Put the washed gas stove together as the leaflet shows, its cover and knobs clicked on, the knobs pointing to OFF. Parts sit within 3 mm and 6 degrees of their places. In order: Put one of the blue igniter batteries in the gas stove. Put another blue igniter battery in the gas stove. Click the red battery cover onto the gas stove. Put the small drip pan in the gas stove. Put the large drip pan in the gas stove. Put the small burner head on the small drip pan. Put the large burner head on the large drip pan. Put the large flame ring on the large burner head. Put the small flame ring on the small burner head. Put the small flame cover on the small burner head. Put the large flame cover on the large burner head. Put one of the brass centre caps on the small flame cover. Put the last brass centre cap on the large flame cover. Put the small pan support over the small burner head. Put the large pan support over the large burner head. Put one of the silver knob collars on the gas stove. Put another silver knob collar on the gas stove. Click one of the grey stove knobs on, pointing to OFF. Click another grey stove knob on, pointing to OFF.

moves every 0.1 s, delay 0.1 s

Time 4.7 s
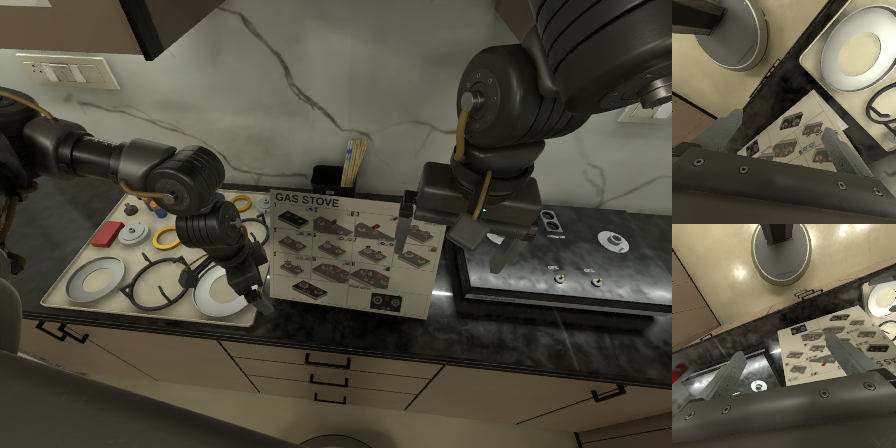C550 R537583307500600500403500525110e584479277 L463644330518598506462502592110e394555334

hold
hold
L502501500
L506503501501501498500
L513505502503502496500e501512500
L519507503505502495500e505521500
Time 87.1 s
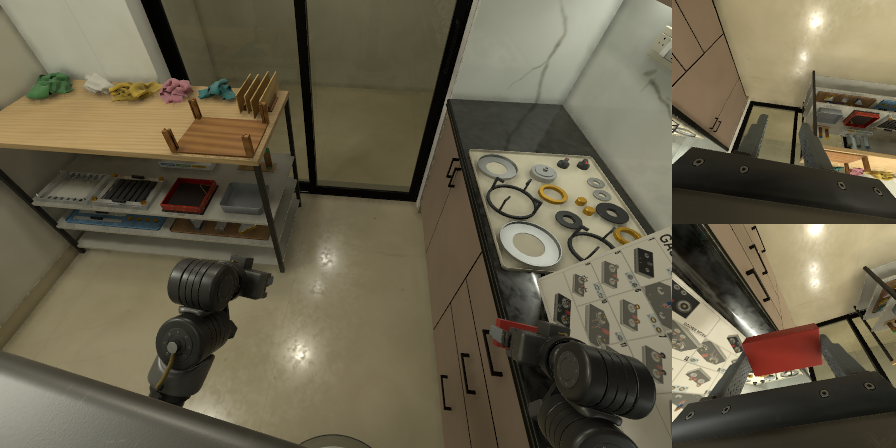C550 R590648305514583554403500525090e576646214 L459648338514583555403500524044e426645251

B483500499
B489500500
B495500499
B499500491
B501500475
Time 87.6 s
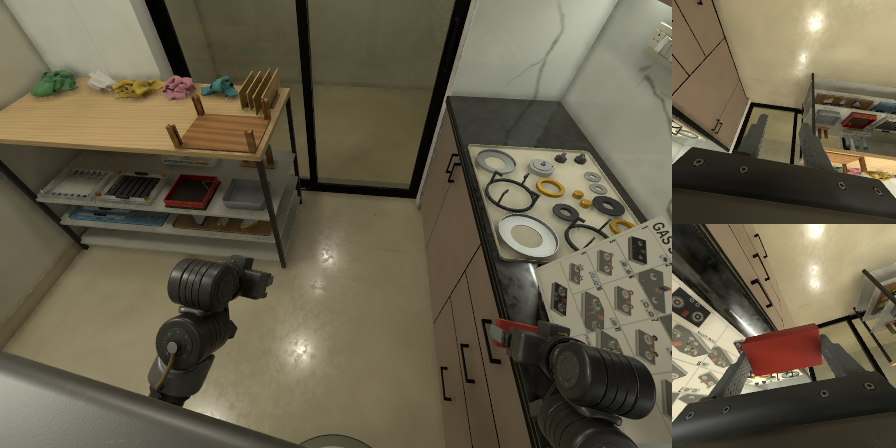C550 R590648305514583554403500525090e576646212 L459648338514583554403500524044e426645249

L501500501 B500500457
R501500498 L502500500 B500500442
B500500434
R501500498 L501499499 B500500431
B500500436
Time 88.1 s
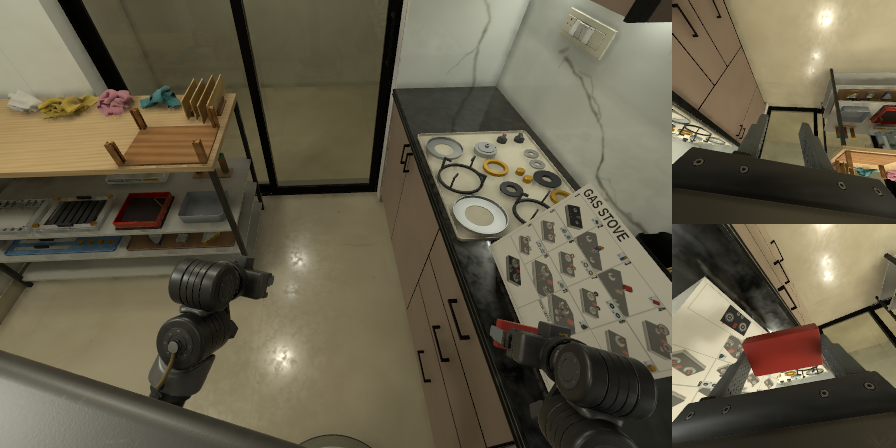C550 R590648305514583554403500525090e575646212 L459648338514583554403500524044e425645249

B500500444
B500500458
B500500476
R499499500 L499500499
R498499501 L498500499
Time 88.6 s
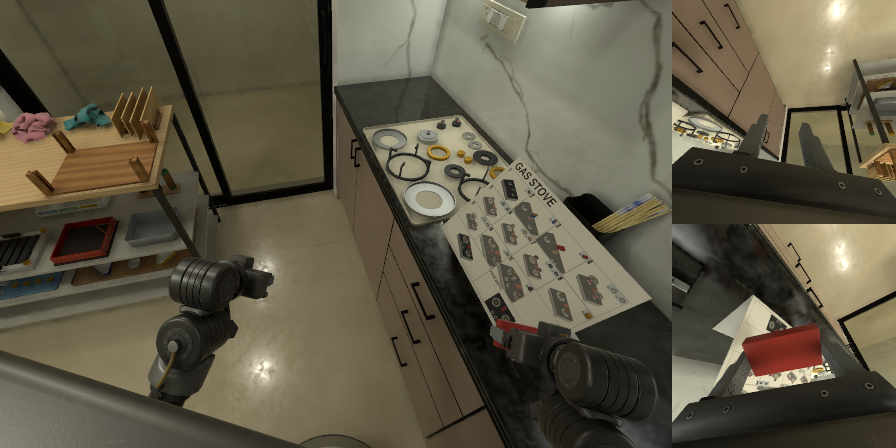C550 R590648305514583554403500525090e575646211 L459648338514583554403500524044e425645249

hold
hold
hold
hold
R515501491499498499500
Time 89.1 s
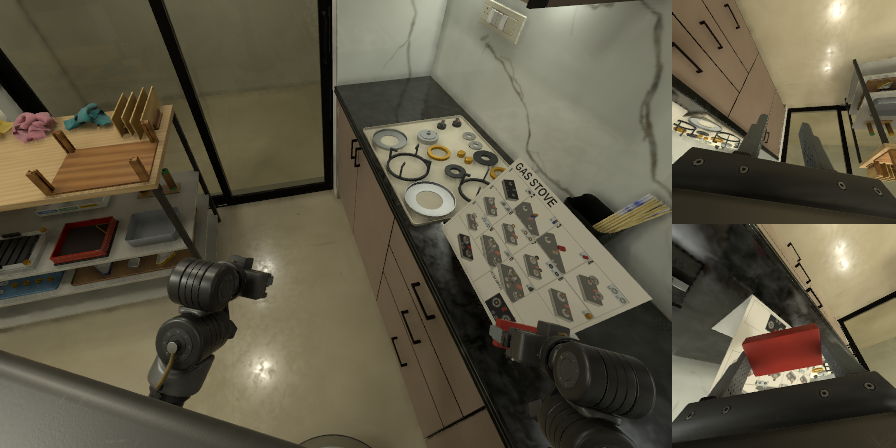C550 R590648305514583554403500525090e575646211 L459648338514583554403500524044e426645249

R530503482499496498500
R543504474499495497500
R552505469498495495500
R558506466494495494500
R560508465491495495500
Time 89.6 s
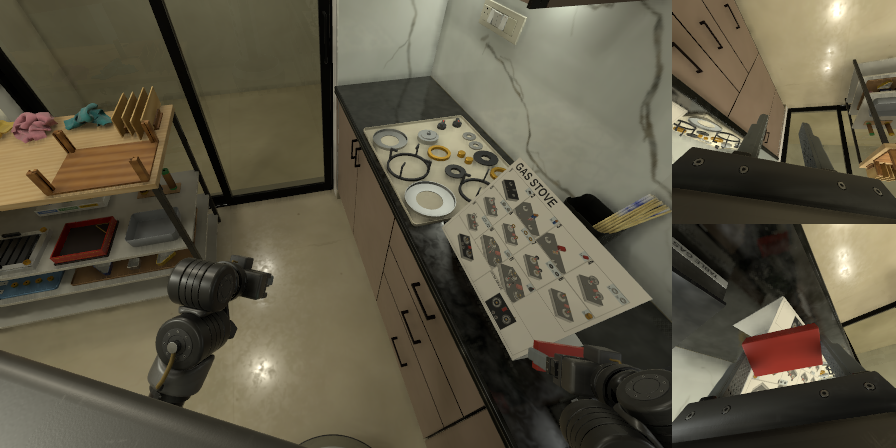C550 R609649294513583554402505517090e571646212 L459648338514583554403500524044e426645249

R561507465491495494500
R560506464492495492500
R559505464492495490500
R560505464492495489500
R561505464490496490500
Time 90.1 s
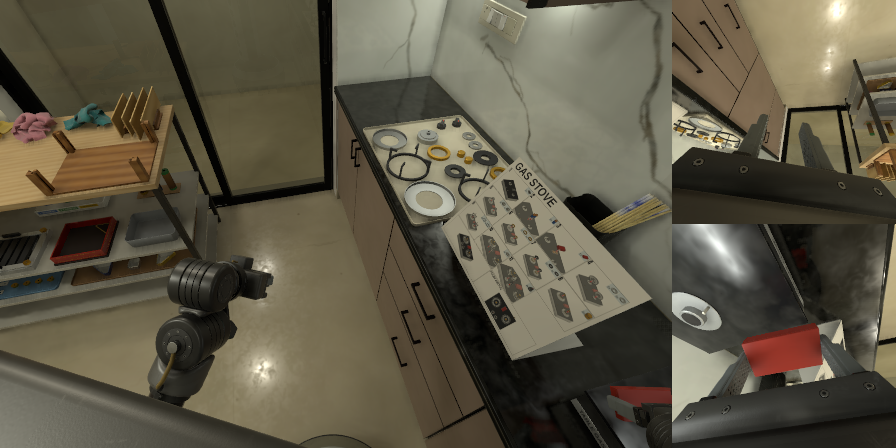C550 R642653275521588542402521504090e586644214 L459648338514583554403500524044e426645249

R562506463488496491500
R561506462487497493500
R560506462486497495500
R559506462485497498500e540485500
R558506462484496501500e544481501
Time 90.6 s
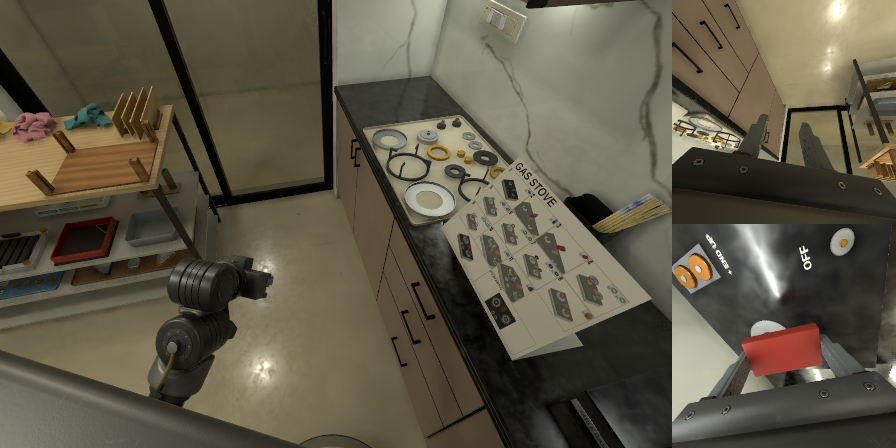C550 R672656256527593524405530492090e602639215 L459648338514583554403500524044e426645249

R557505462484496506500e547477504
R553505464485496510500e549473508
R547505468487496513500e548469510
R538506473489496514500
R522512482492497512500
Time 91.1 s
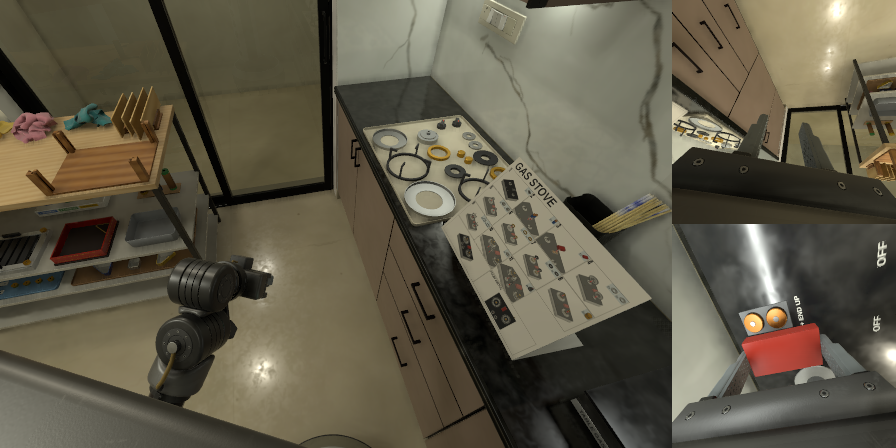C550 R696659240511599504403511480090e621629218 L459648338514583554403500524044e425645249

R508517492496498507500
R501513498498499503500
hold
hold
hold
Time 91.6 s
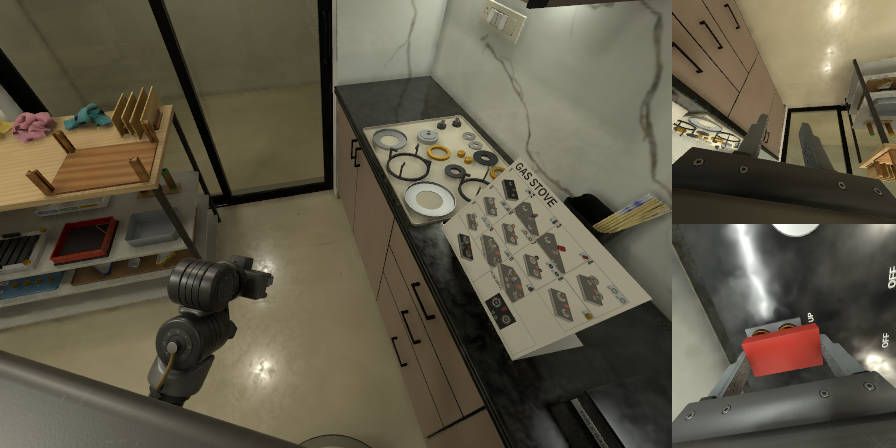C550 R700665237501600498403501477090e628623223 L459648338514583554403500524044e426645249

hold
hold
R504501497501500501500
R508502495503500501500
R509504495503501501500
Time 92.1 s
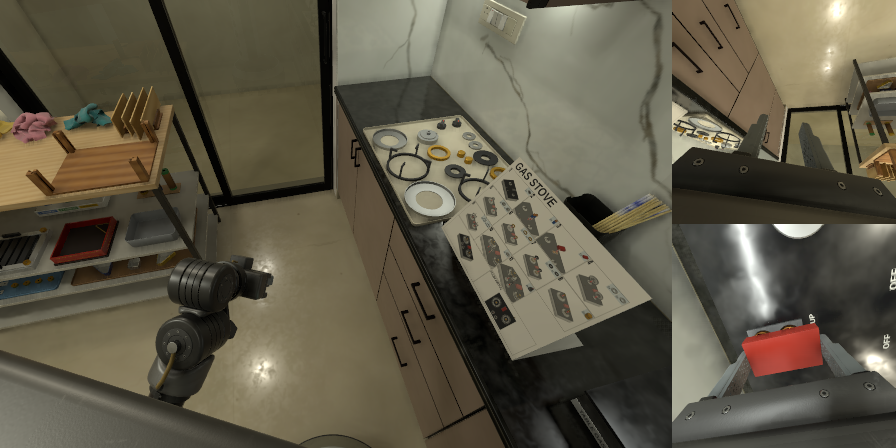C550 R701665236500600499403500477090e629622223 L459648338514583554403500524044e426645249

R507505497
R503506498501500500500
R501506499
R499505500
R500504501
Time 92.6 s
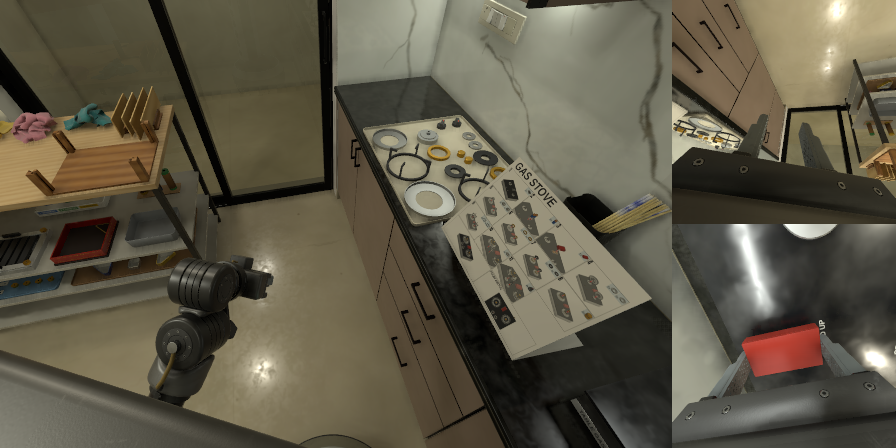C550 R703668235500600502403500478090e630621226 L459648338514583554403500524044e426645249

R500504500
R500505500
R499505500
R500504500
hold
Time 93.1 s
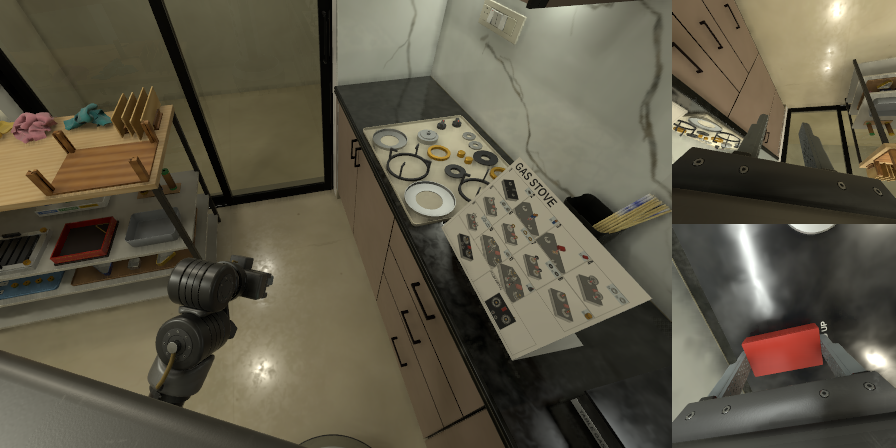C550 R703670235500600502403500478090e630621227 L459648338514583554403500524044e426645249

hold
R500503500
R500506500
R500508500
R500510500
R500512500
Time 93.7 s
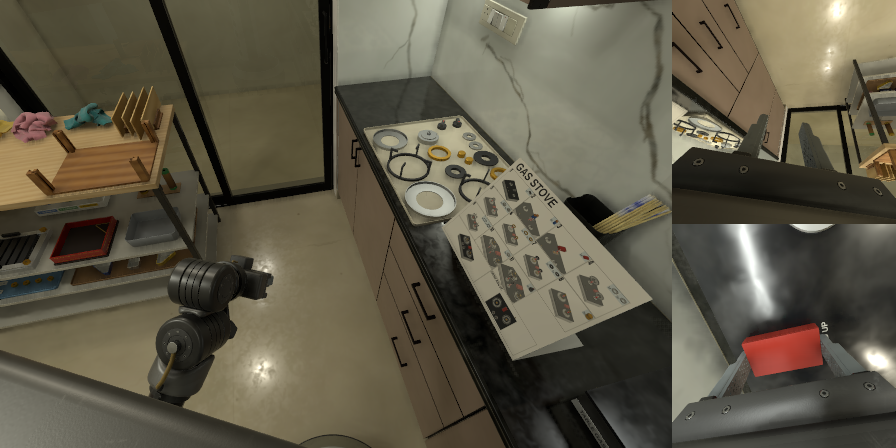C550 R704671235501600502403501478090e631621228 L459648338514583554403500524044e427645249

R500513500
hold
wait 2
R501509499
R501506499
R501503499
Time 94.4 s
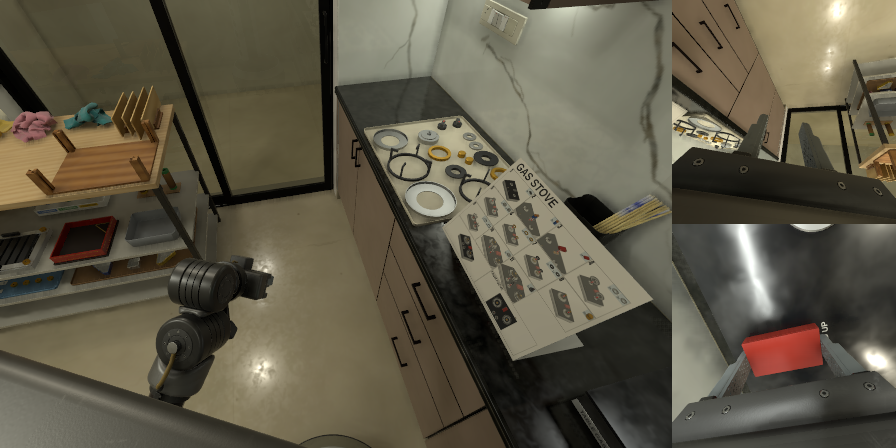C550 R704671235500600502403500477090e631621228 L459648338514583554403500524044e427645249

R501501499
R501499499
hold
hold
hold
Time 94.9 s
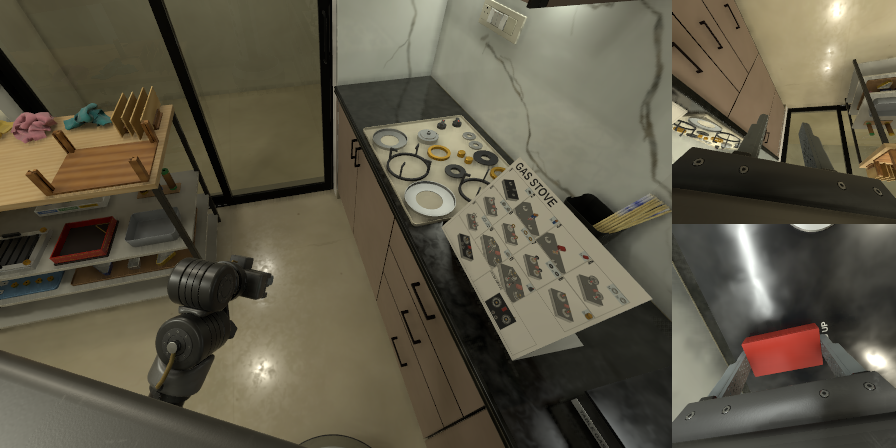C550 R703671235500600502403500477090e629622227 L459648338514583554403500524044e426645249

hold
R501499499500500500512
hold
hold
hold
R499493500
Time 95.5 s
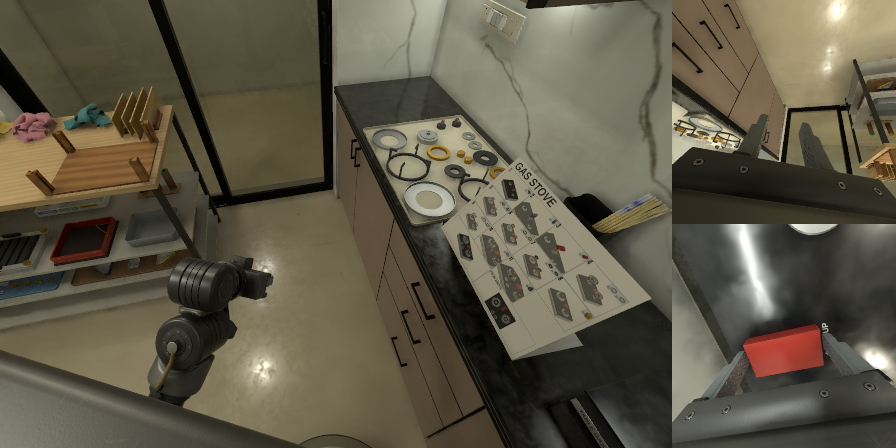C550 R703671235500600502403500477102e629621227 L459648338514583554403500524044e426645249

R499482500
R494475504502502496500
R484474513505504489500
R468480522508506485500e464529481
R455486530510507484500e455532481
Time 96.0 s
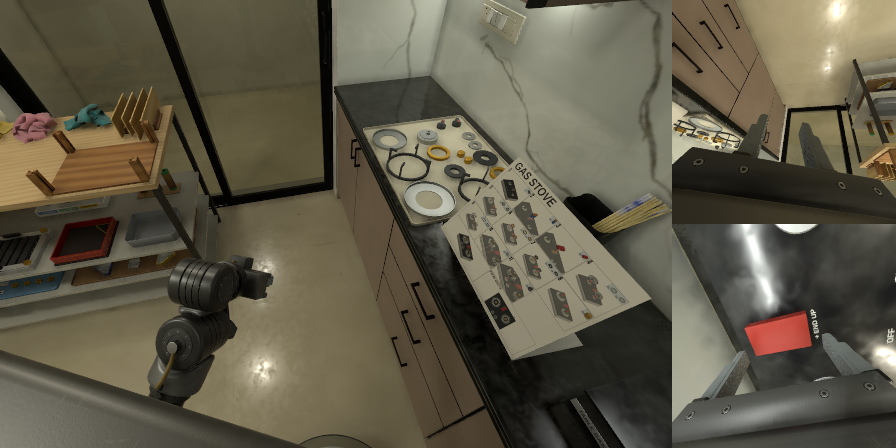C550 R697660240513599507403514483102e622628221 L459648338514583554403500524044e425645249

R447491535512507486500e450531485
R445494537514507488500e449528490
R446494536515506491500
R445494537516505494500
R444493536516504497500
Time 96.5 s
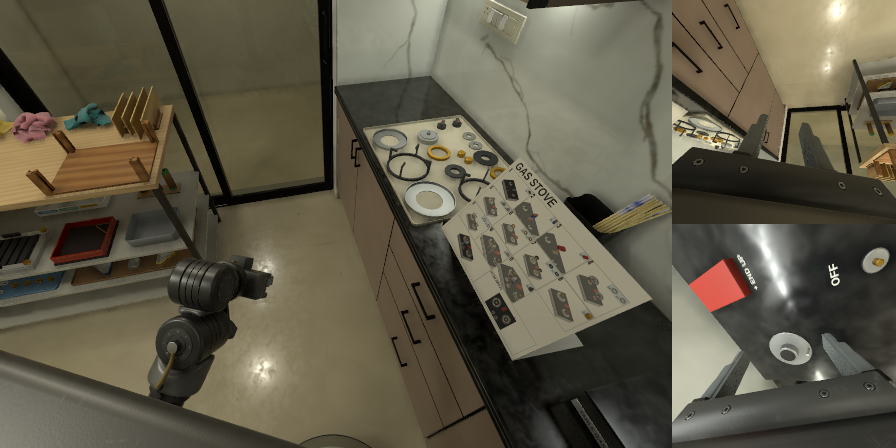C550 R672656256533591525406535498102e602639215 L459648338514583554403500524044e426645249

R443493537516504499500e455513502
R443493536515503502500e460509500
R443494536513502506500e464506500
R442494535511502509500e471504496
R441494535508502512500e481502491
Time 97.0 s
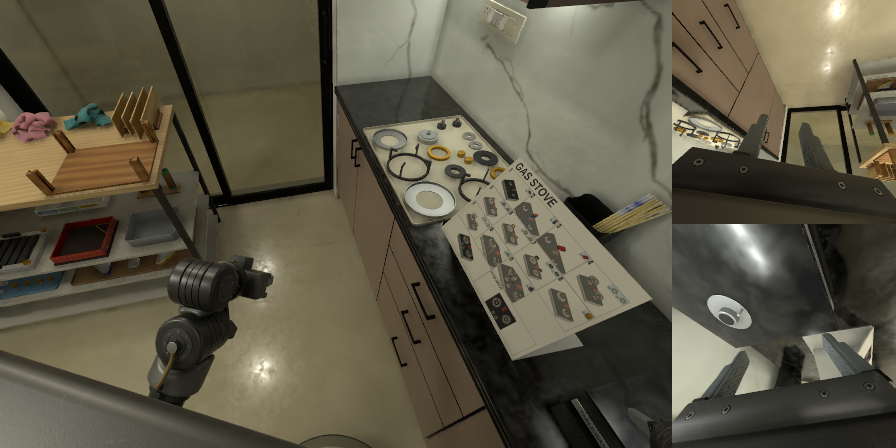C550 R640652277532583546405529514102e577646214 L459648338514583554403500524044e426645249

R441495534505502514500e492500489
R441495533501503515500e503499492
R442495532501503513500e501500496
R444494533505502508500e490501498
R447494532507502505500
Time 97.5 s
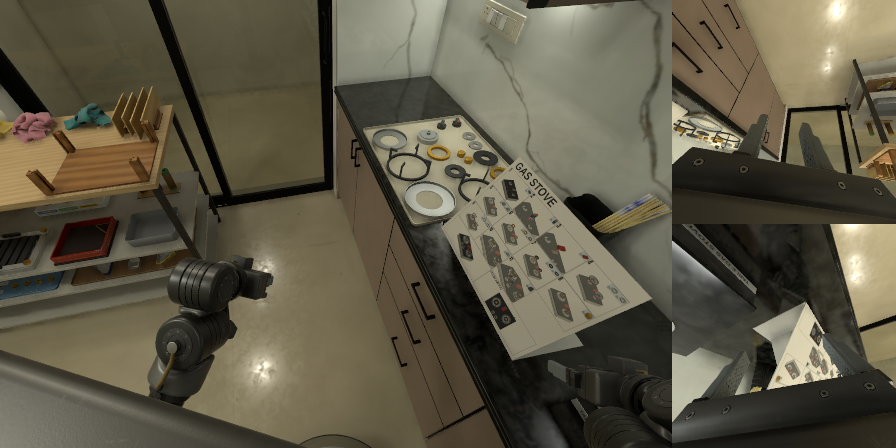C550 R610650294517585550402507521102e575645210 L459648338514583554403500524044e425645249

R452494528505502505500
R460495523503502504500
R468497519502501503500
R479499513501501502500
hold
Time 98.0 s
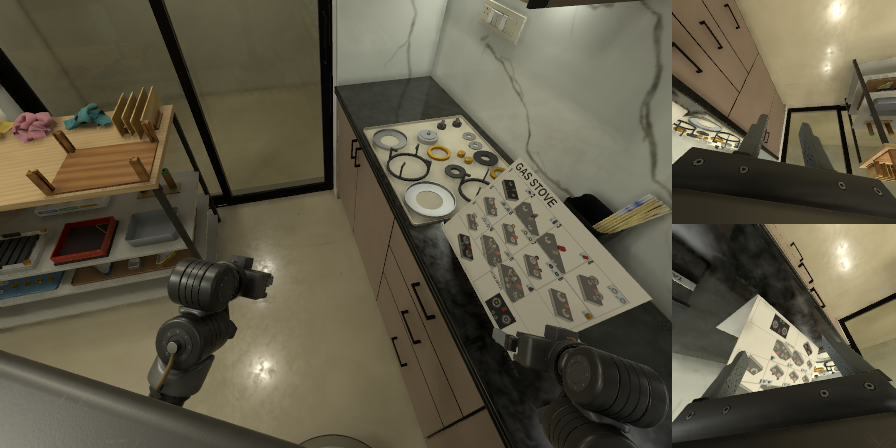C550 R591648304514583554403501524102e575646210 L459648338514583554403500524044e426645249

hold
R499500500
hold
hold
B500500503
